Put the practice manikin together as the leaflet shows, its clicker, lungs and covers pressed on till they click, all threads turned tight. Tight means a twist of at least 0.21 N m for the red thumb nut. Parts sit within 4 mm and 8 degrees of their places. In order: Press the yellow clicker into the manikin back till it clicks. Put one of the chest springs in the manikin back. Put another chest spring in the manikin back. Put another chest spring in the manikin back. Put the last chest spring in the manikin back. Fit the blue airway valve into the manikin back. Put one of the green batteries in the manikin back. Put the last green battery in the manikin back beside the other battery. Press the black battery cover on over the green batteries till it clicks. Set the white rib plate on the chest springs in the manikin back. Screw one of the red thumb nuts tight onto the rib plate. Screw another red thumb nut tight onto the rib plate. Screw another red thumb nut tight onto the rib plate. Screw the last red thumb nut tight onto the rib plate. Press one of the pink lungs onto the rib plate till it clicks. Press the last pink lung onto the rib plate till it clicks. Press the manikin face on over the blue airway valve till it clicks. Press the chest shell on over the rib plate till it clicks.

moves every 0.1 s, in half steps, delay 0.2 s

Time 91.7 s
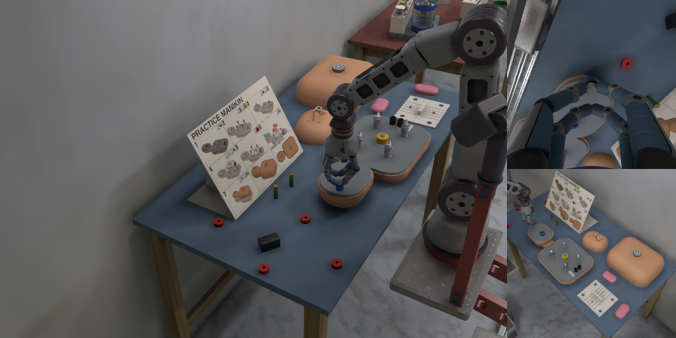C537 R547743567500600499400500500010t518488645i518513646m482505643r482495643e615624531

R541490595
R535500585
R524514560
R513522534
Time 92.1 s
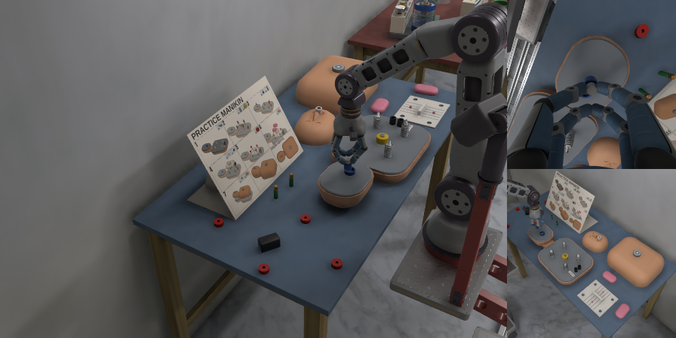C537 R556740587499600499400499500010t518488645i518513646m482505643r482495643e615624534

R505518513
hold
hold
hold
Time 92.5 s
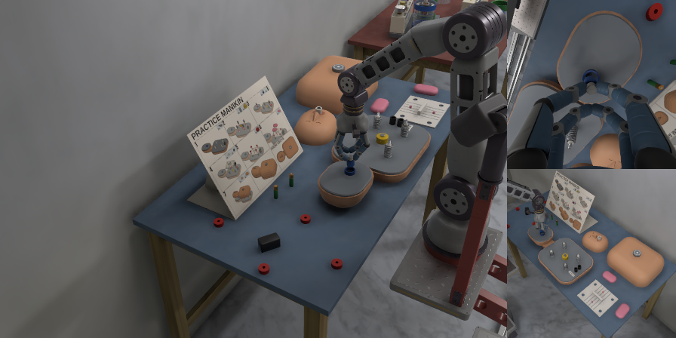C537 R558744593500600499400500500010t518488645i518513646m482505643r482495643e612624538

hold
R500504500
R500508498
R500512498
R500512498
R500512500
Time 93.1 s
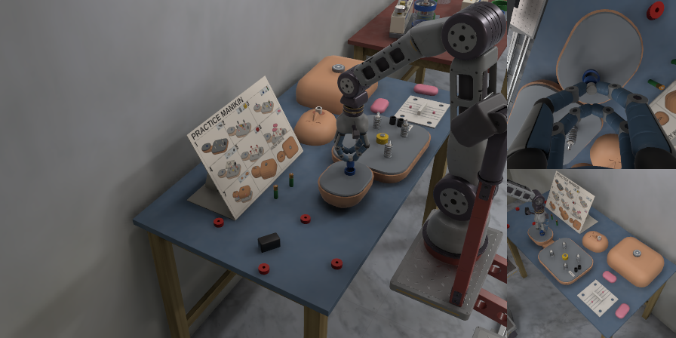C537 R558744593500600500400500500010t518488645i518513646m482505643r482495643e612625539

R500512500
hold
hold
hold
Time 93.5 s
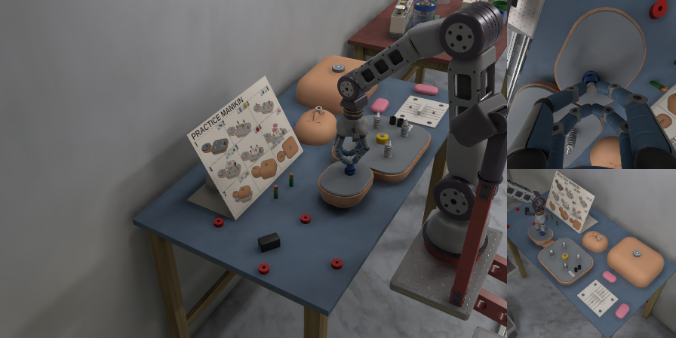C537 R558747593500600500400500500010t518488645i518513646m482505643r482495643e611625540

R500510500
R500520500
R500526500
R502526498
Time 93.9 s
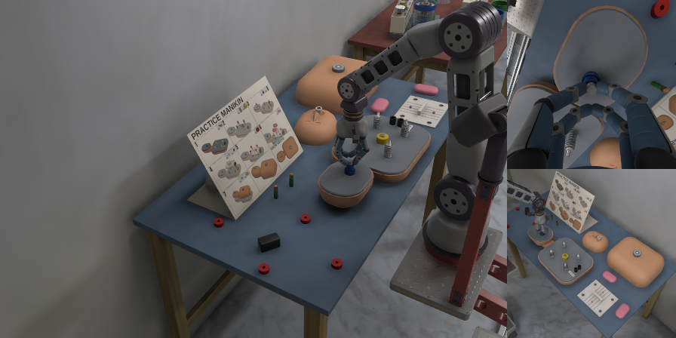C537 R558748593500600500400500500010t518488645i518513646m482505643r482495643e610625540

R502530500
R502528500
R500528500
hold
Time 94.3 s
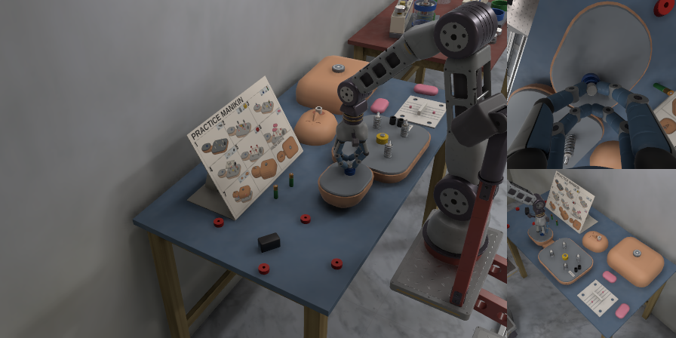C537 R558751593499600499400499500010t518488645i518514645m482505643r482495643e609625542

R502518500
R502512500
R502504500
R500498500
R500498500
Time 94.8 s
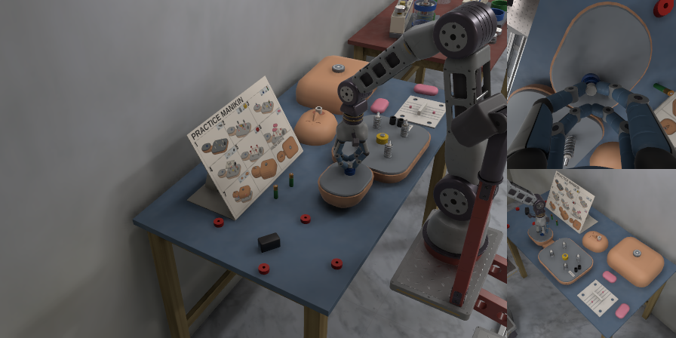C537 R558751593499600499400499500010t518487645i518514645m482505643r482495643e609625542

hold
hold
R500500500t500508497i500487495m500492496r500508496
R500498500t500499500i500499500m500499500r500501500
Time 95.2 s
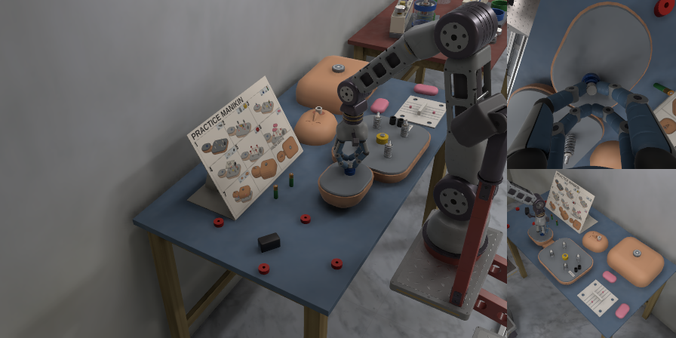C537 R558751593500600500400500500010t518488645i518514646m482505643r482495643e609625542

Ri500501500m500501500r500499500
R500494500t500499500
R500478500i500501500m500501500r500499500
R496462501t500499500
R474452507t500495500i500504500m500505500r500495500
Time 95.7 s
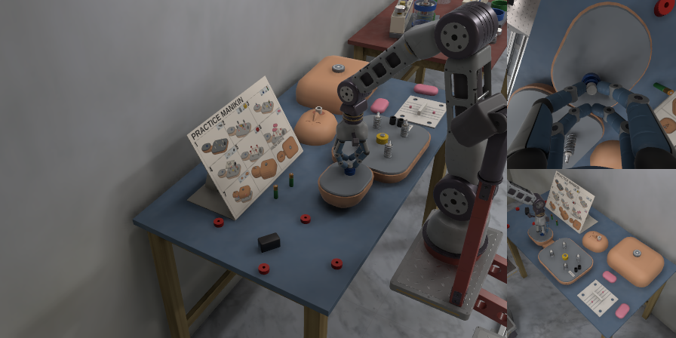C537 R558750593500600500400500500014t518486646i518516646m482507643r482493643e609625541

R448458513t500492501i500506500m500512502r500489502
R422480518i500506500m500513502r500488502
R409508521m500511502r500490502
R405530522r500493501
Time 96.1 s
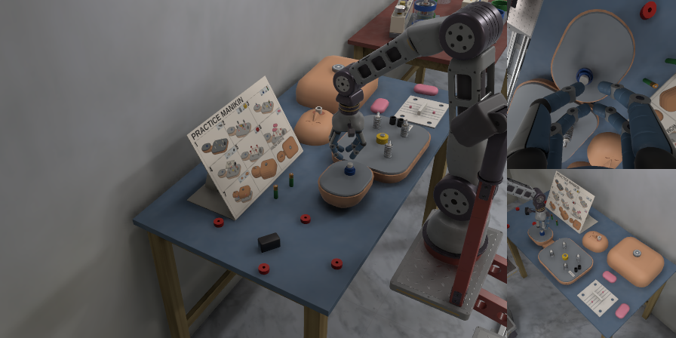C537 R553742594500600500400500500021t518482646i518519646m482511644r482489644e610625540

R407538523t500499500i500501500m500503501r500496501
R409542523m500502501
R411544524
R418546521
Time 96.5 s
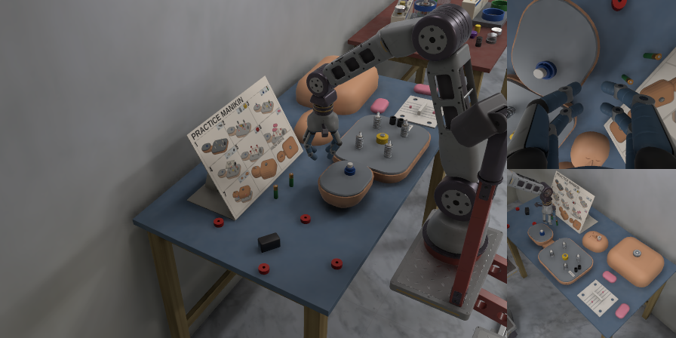C537 R535746599500600500400500500028t518478646i518522647m482522646r482478646e596629549

R427544517
R448538511
R468530507
R487518503
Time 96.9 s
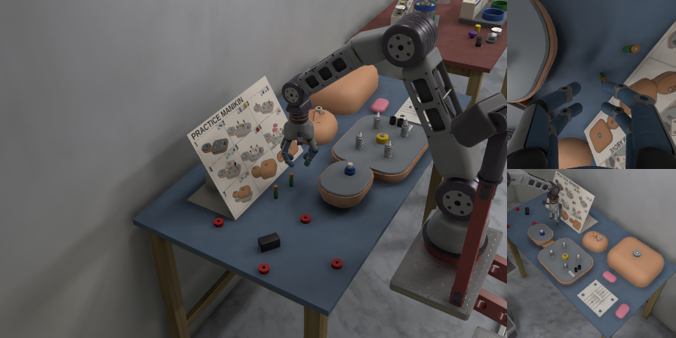C537 R518755603500600500400500500029t518477646i518523647m482523646r482478646e581637557

hold
hold
hold
hold
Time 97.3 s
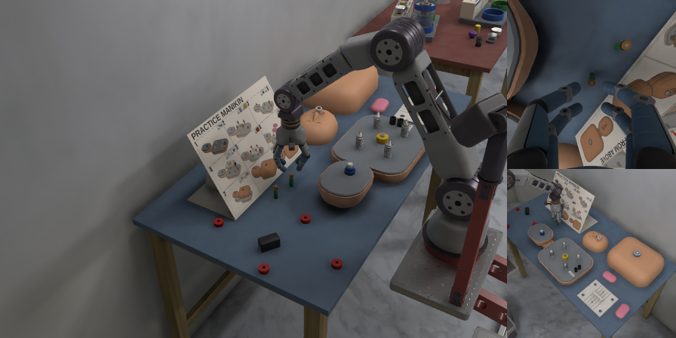C537 R514760604500600500400500500029t518477646i518523647m482523646r482478646e577640560

R498514500
R498528500
R498534500
R500526500
R500516500
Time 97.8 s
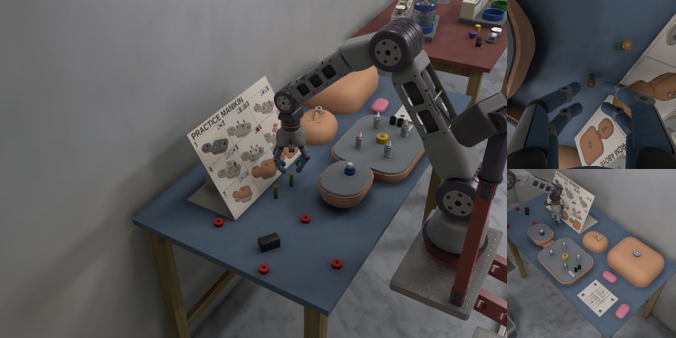C537 R513762604500600500400500500029t518477646i518523647m482523646r482478646e576641560

hold
hold
hold
hold
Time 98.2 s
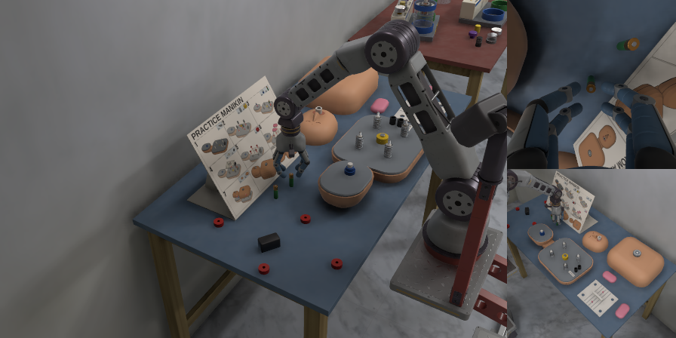C537 R514766604500600500400500500029t518477646i518523647m482523646r482478646e574642561

R500502500t500503500i500497500m500497500r500503500
R500504498t500505500i500495500m500495500r500504500
hold
Rt500504500i500495500m500495500r500504500
Rt500504500i500495500m500495500r500504500
Rt500504500i500495500m500495500r500504500
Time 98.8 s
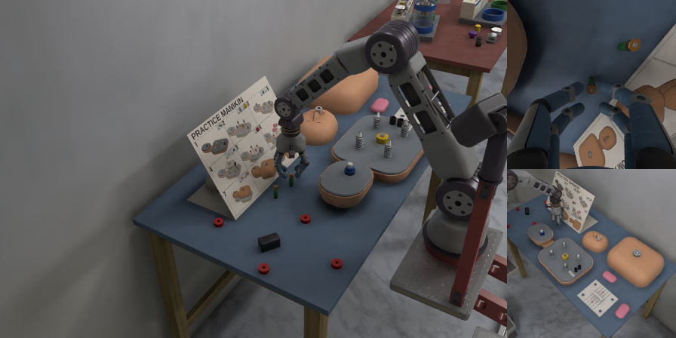C537 R514766603500600500400500500020t518482646i518518647m482519646r482481646e574642561

Rt500504500i500495500m500495500r500504500
Rt500504500i500495500m500495500r500504500
Rt500502500i500499500m500496500r500504500
R500498500t500499500r500504501
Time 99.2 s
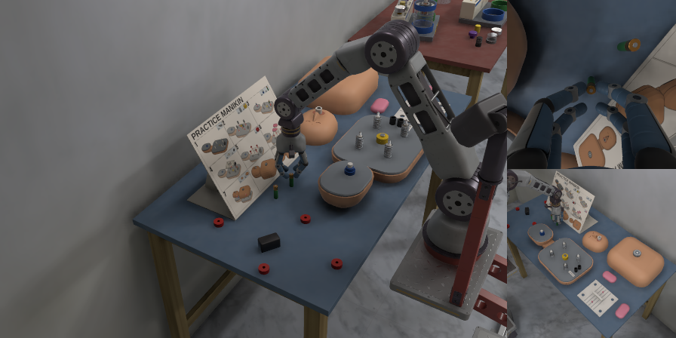C537 R514766603500600500400500500012t518486647i518514647m482513647r482485646e574642561

R500492500t500503499i500495498m500498499r500502499
R500480500t500506498i500490496m500493497r500506497
R500458500t500510496i500486494m500489495r500510495
R503438503t500510496i500486494m500489495r500509496
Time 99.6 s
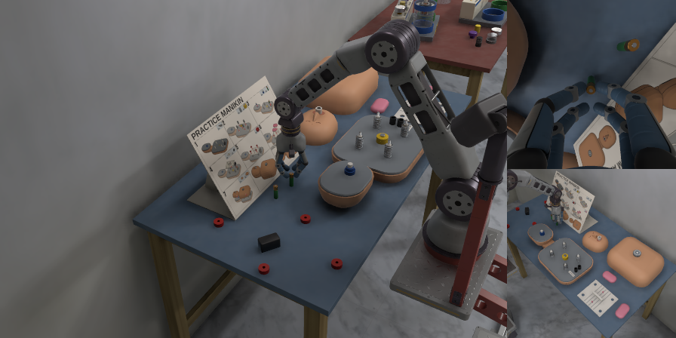C537 R514765603500600500400500500011t518486647i518513647m482510646r482489646e574642561

R514418509500498500500t500510496i500486494
R531406519500494500500r500507497
R552412532500486498500
R570430544500478498500
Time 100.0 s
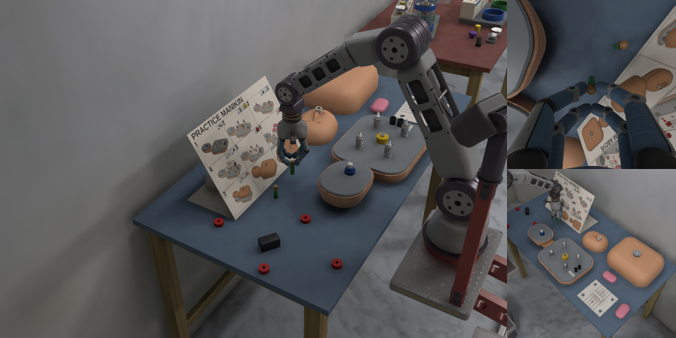C537 R515752604500600500400500499008t518488646i518512646m482505644r482493644e579638558

R585450553500474498500
R594466557500472500500
R597480560500472498500
R597486560500472498500
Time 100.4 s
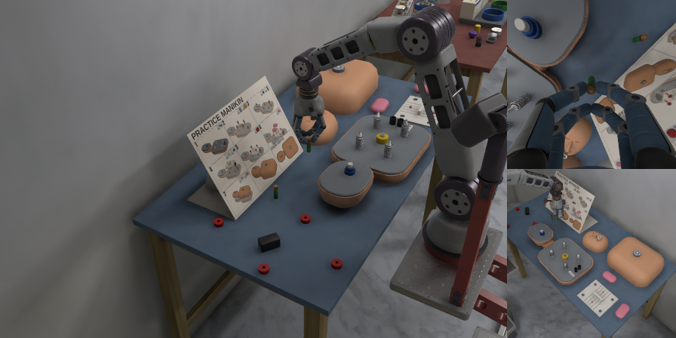C537 R530738614500600500401500484008t518488646i518512646m482505644r482493644e591632555

R597490560500472498500
R597492560500472498500
R597492560500470498500
R597492562500470498500
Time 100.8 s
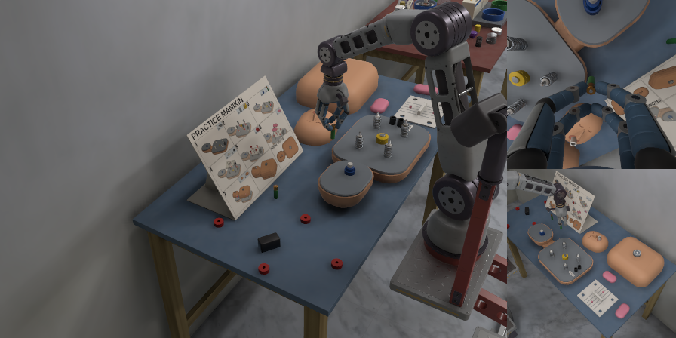C537 R550735626500600500406500465008t518488646i518512646m482505644r482493644e600630557

R597490562500472498500
R597490562500472498500
R597490560500472498500
R597492560500470498500
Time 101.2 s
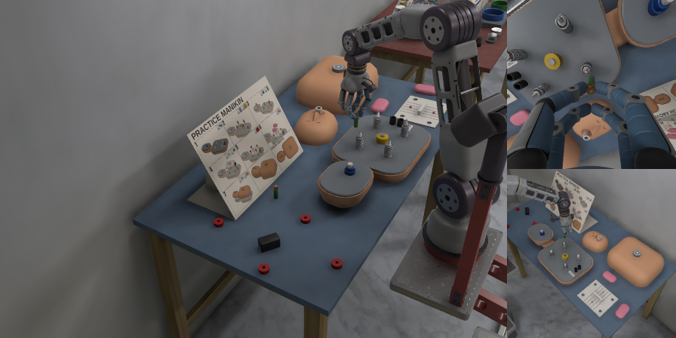C537 R570733639500600500415500447008t518488646i518512646m482505644r482493644e607630560

R597494560500470498500
R597494562500472498500
R597504560500472498500
R593516559500472500500
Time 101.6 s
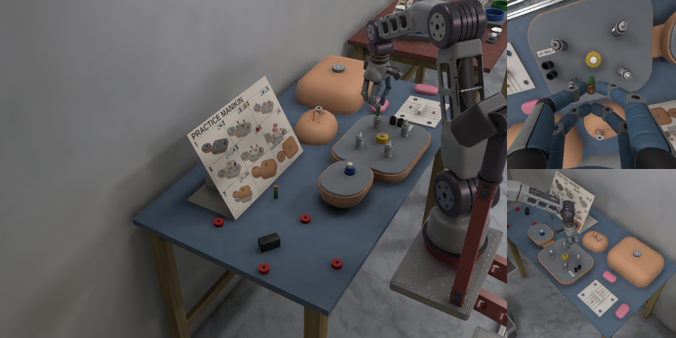C537 R590732651500600500428500430008t518488646i518512646m482505644r482493644e612631566

R583536553500478500500
R566552543500484498500
R542554525
R520544513
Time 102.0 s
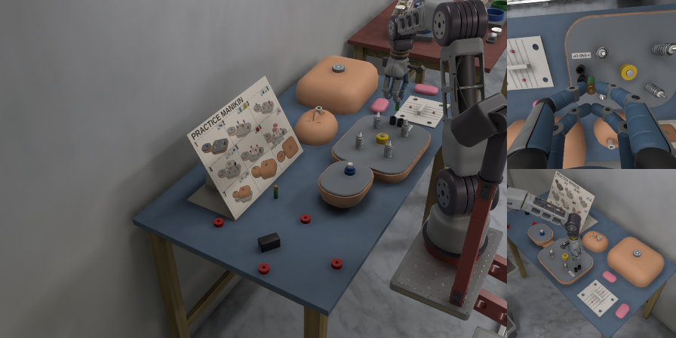C537 R608737663499600499441499419008t518488646i518512646m482505644r482493644e617635575

R503526503
R500512500
hold
R500500500500498500500
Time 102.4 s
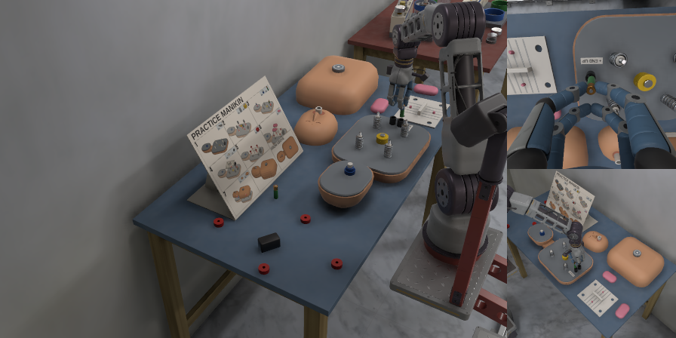C537 R612744665500600500443500418008t518488646i518512646m482505644r482493644e619638581

hold
hold
R500502502503500503500
R499506504505500505500
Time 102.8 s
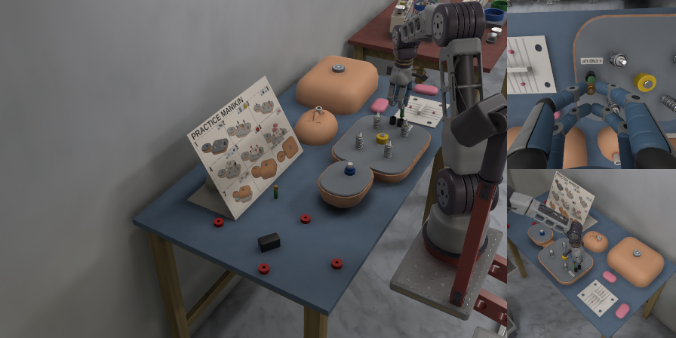C537 R612745665500600500444500417008t518488646i518512646m482505644r482493644e619638581

R499512504
R500518502
R500518500
R500514500
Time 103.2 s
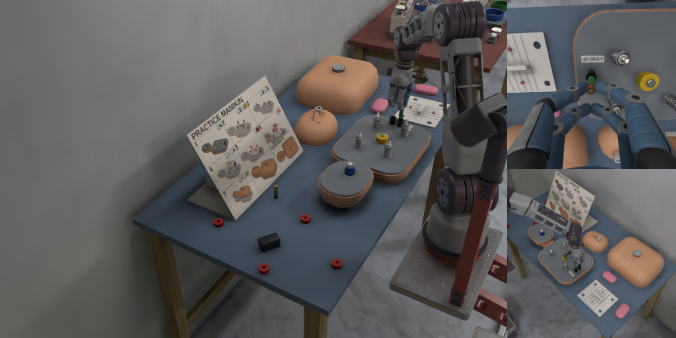C537 R612746666498600502444501417008t518488646i518512646m482505644r482493644e619638580

R500508500
hold
hold
R500516500
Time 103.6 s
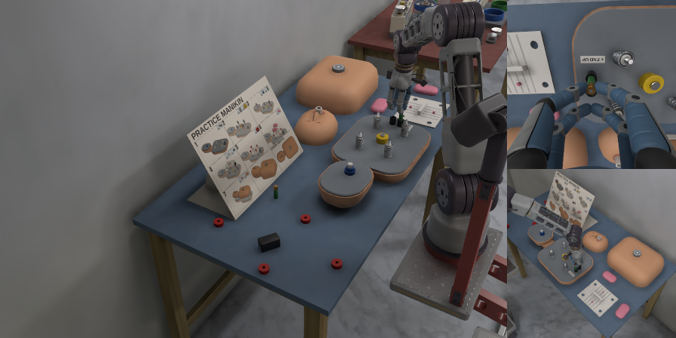C537 R612749666498600502444501417008t518488646i518512646m482505644r482493644e619639582

R500528500
R500532500
R500522500
R500512500
R500504500
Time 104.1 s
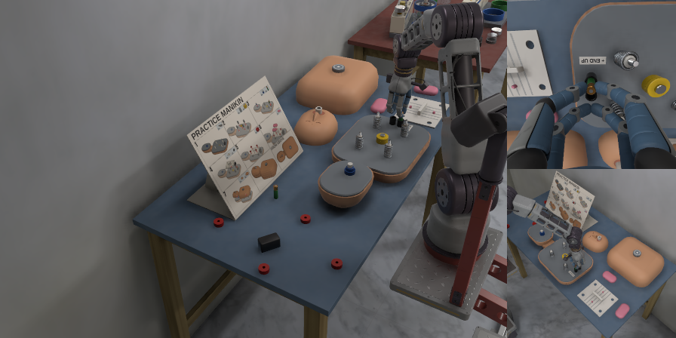C537 R612753666498600502444500417008t518488646i518512646m482505644r482493644e619640584

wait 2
Rt500505498i500493498m500496499r500503499
R500500500t500500499i500499500m500499500r500501500
Rt500499500i500501500m500501500r500499500
R498494500
R498476500t500499500i500501499m500501499r500499499
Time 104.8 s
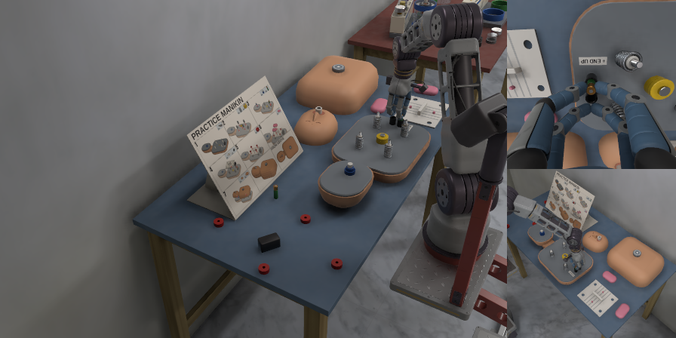C537 R612754666498600502444501417009t519487646i518512647m482505645r482492644e619640584

R493454494t500499500i500501500m500501500r500499500
R472440479t500495500i500505500m500505500r500495500
R443440461t500492500i500508500m500513501r500490501
R420456446i500508500m500514502r500488502
